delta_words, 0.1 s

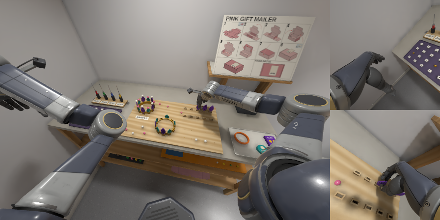R 237 528 571, 0 100 0, 20 0 98, 14, tips 15 33 124, 24 61 126, 6 62 125, -10 41 65, -22 39 60. L -509 312 313, 0 100 -1, 89 0 -45, 96, tips 15 12 123, 21 -106 124, 4 -106 125, -13 -107 122, -28 -104 102. Base. Camera 592, 0 71 70, 100 0 0

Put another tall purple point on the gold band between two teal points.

R down 5 close 8t500504500i500494500m500496500r500500500l500500500 L right 0 B500500500
